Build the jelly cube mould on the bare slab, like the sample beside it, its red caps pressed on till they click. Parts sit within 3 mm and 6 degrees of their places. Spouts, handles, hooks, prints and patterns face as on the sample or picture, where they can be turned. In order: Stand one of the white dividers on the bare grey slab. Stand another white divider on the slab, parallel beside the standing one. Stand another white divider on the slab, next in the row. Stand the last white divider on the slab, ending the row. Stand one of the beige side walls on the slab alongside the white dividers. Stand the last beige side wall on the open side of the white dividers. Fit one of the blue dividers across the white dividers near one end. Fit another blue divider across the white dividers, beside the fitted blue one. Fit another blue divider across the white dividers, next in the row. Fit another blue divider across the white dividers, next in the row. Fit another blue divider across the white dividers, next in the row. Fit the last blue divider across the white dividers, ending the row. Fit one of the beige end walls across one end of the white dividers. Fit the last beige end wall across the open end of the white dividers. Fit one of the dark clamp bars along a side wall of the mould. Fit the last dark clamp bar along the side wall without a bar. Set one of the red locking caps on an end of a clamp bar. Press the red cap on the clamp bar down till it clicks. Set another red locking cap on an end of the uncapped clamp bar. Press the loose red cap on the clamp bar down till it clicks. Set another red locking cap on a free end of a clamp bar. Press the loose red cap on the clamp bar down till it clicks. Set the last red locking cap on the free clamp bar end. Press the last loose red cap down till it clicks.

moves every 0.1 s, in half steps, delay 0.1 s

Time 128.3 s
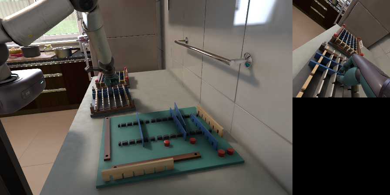C524 R440595500498600506490493599000t515535625i516552626m507544568r490540560l479539556e450480411

R503420489500496500500i498521500m500500504l500500502
R509400473500488500500t500494500i499513499m500500505
R525410446499476499500i500503499m500500502r500500502l500500502
R540438419499462499500m500500502r500500502e490472415
R551470399499454499500r500500502e506502408
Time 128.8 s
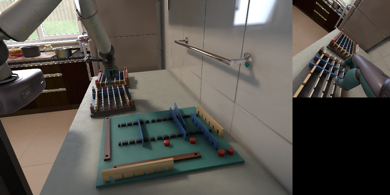C524 R442581496498600506483494598017t515525625i515569625m507544573r490540563l479539559e446470405

R556490387500448500500r500500502e514520408
R556498385500446500500e516528415
R558502383500446500500r500500502
R558502383500446500500
R558504383497446500500
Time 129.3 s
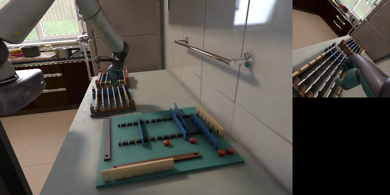C524 R453579475497600505451494587016t515525625i515568625m507544574r491540566l479539559e448472388

R558504383497446500500
R556504385497446500500
R558504383499446501500
R558504383499446501500
R558504383499446501500
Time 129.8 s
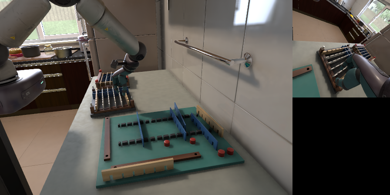C524 R464580453496600503424495565016t515525625i515568625m507544574r491540566l479539559e449478379

R558504383500448500500
R556504385500446500500
R558504386499446501500
R556506387499446501500
R556508387499448501500
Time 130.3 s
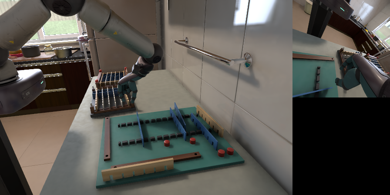C524 R475581431494600502406494534016t515525625i515568625m507544574r491540566l479539559e451483374

R551514396499452501500
R547518406499456501500
R538528423499464501500
R530536440500472500500
R519540460500480500500
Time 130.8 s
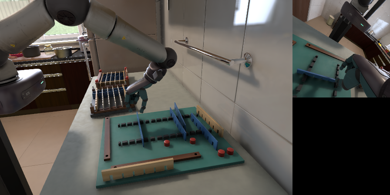C524 R485585412493600500400493505016t515525625i515568625m507544574r491540566l479539559e453489374

R510538476
R503528489
hold
hold
hold
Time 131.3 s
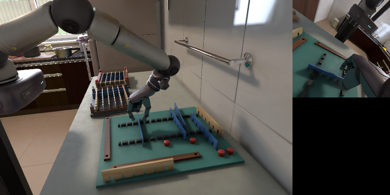C524 R487591408493600500400493498016t515525625i515568625m507544574r491540566l479539559e454494375

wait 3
R500510500500500503500t500506500i500497501
R501524501500500506500
R501538501t500506500i500495500
R500542500t500506500i500493500
R499532499t500505500i500493500
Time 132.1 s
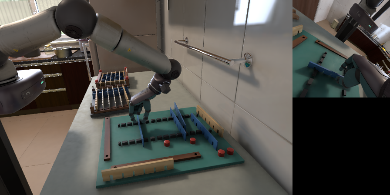C524 R487594409491600500400491498008t515531625i515564626m507544574r491540566l479539559e455497376

Rt500505500i501494500
Rt500506500i501493500
Rt500506500i501493500
Rt500506499i501493499
Rr500500499
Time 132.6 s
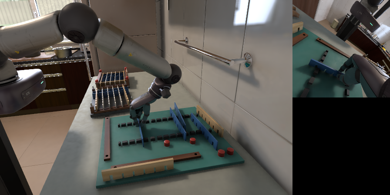C524 R487598409491600499400491498000t515539625i516555627m507544574r491540566l479539559e456500377

Rt501508497i501491497m500500498r500500498l500500498
Rt501509497m500500497r500500497l501500497
Rt501510497i502490497m500500497r500500497
Rm500500497r500500497l501501497
Rm500500497r500500497
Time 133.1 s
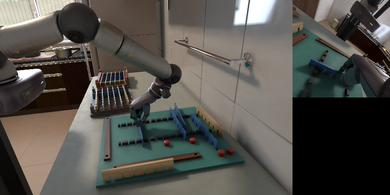C524 R487598409491600499400491498000t515540625i516554626m507544571r491540563l479539556e456500377

hold
Rm500500497r499500498l501500501
hold
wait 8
R499478499
R499454499
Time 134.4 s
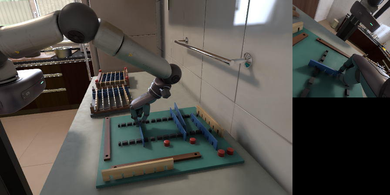C524 R487598409491600499400491498000t515540625i517554626m507544566r490540560l479540555e456500377

R496416504500502500500
R490392513500506500500
R478392537499520499500
R461410563499532499500
R450442586499544499500
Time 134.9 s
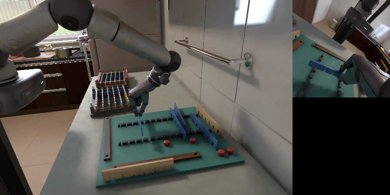C524 R486584410491600500400491501000t515540625i517554626m507544566r490540560l479540555e454491375

R444468596499550499500
R441486601500554497500
R441496601500554497500
R442498603500554497500
R441498604501554499500
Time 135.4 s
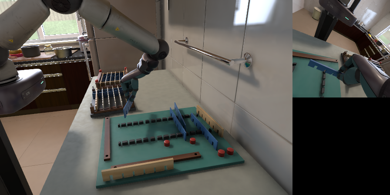C524 R477577428493600501406493532000t515540625i517554626m507544566r490540560l479540555e450481375

R441498604501554499500
R439498603501554499500
R441500601501554499500
R442500603501554499500
R442500603501556499500
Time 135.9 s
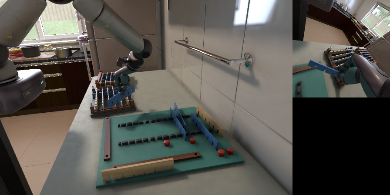C524 R466577448494600503422494563000t515540625i517554626m507544566r490540560l479540555e448476377

R442498603501556499500
R441498601503554500500
R441498601503554500500
R441498601503554500500
R441498601503554500500
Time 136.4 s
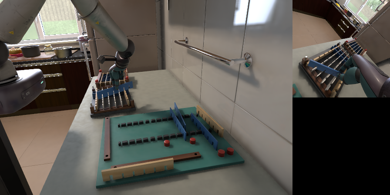C524 R455577468496600505449494586000t515540625i517554626m507544566r490540560l479540555e446470382

R445500597504552499500
R449502590504548499500
R456514574503540500500
R466524559501532499500
R475534537501520499500
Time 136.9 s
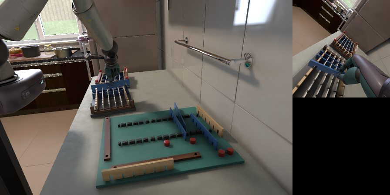C524 R445577487498600507480493598000t515540625i517554626m507544566r490540560l479540555e444466394

R486534520501512499500
R492526509
hold
hold
hold
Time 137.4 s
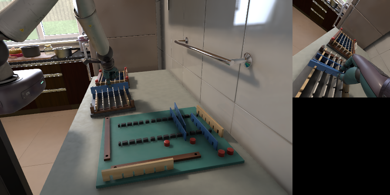C524 R443583492498600508490492599000t515540625i517554626m507544566r490540560l479540555e446469400

hold
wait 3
R499502496501502501500
R500506494504504501500
R500510494506506503500
R501512493507506504500
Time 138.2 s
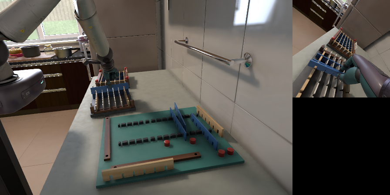C524 R442584492498600509491491599000t515540625i517554626m507544566r490540560l479540555e447470400

R500514494
R499514496
R499514499
R499514499
R499514499
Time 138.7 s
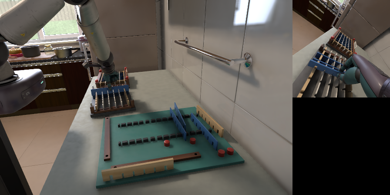C524 R443587491497599511493488599000t515540625i517554626m507544566r490540560l479540555e450476396

R499514499
R499514499
R499516499
R500516497
R500514497
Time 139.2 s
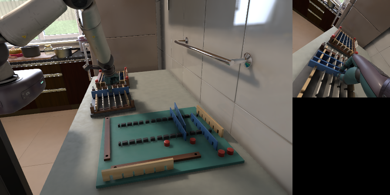C524 R443590492497599511493488599000t515540625i517554626m507544566r490540560l479540555e451478397

R500514497
R499514499
R497514497
R497514497
R497514497
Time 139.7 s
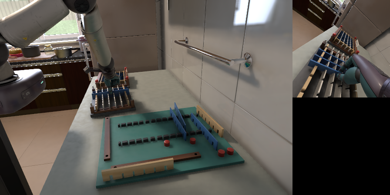C524 R443593492497599511493488599000t515540625i517554626m507544566r490540560l479540555e453481397

R499514499
R499512499
hold
hold
hold
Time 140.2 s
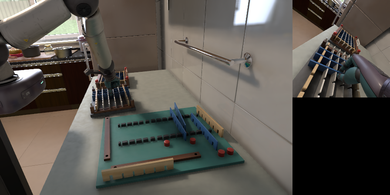C524 R443596492497599511493488599000t515540625i517554626m507544566r490540560l479540555e454484397

Rt501508497i501492497l500499501
R499502499t500503499i500497499l500500501
Rt500499500i500501500r501500500l500501500
R499498499t500497500i500503500r500500501l500501500
R499480499t500495500i500504500r500500501
R500456497t500486500i498514499m500500503r500500502l500499501
R504422493500504500500m500499505r500500502l500500502
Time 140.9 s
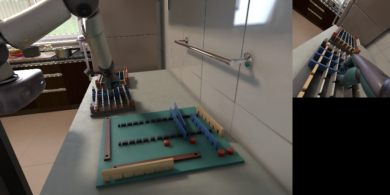C524 R443595492497599511493489599000t515537625i517556626m507544566r490540561l479540556e454484397

R515400484500510500500i499509499m500500505r500500502l500500502
R538410470497522500500t500497500m500499503r500500502
R559434454497534500500m499500502r500500502l500500501
R577464441496544501500m499500502r500500502
R587484434496550501500
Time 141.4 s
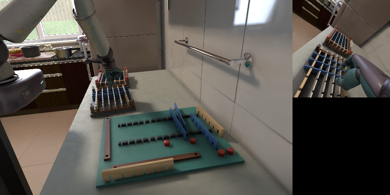C524 R447581488498599511502489599016t515525625i515569625m507543572r490540564l478540558e446469394

R589496431496552501500r500500501l501499501
R592500431496552501500m500500501
R592502431497552500500
R592502431497552500500
R591502432497552500500
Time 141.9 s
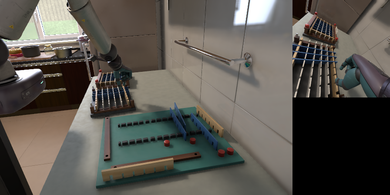C524 R464579476499600509534492594017t515525625i516569625m506543574r490540566l479539559e442464388

R589502431497552500500
R588502432497552500500
R591502432497552500500
R591502432497552497500
R591502432497552497500e495492520
